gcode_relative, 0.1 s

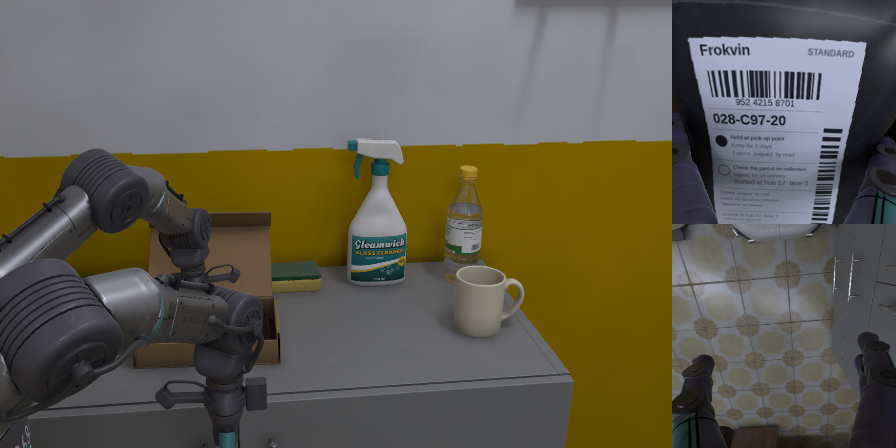R 326 4 110, 0 0 -100, 0 100 0, 83, tips 0 -50 96, 8 49 97, -8 49 97. L 307 464 27, 12 0 -99, -6 -100 -1, 83, tips 0 59 91, 8 -61 91, -8 -60 91. Camera 306 -779 685, 15 92 -36, 99 -16 2

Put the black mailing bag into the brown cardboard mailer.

T2 G91 G1 X0.0 Y-0.1 Z10.1
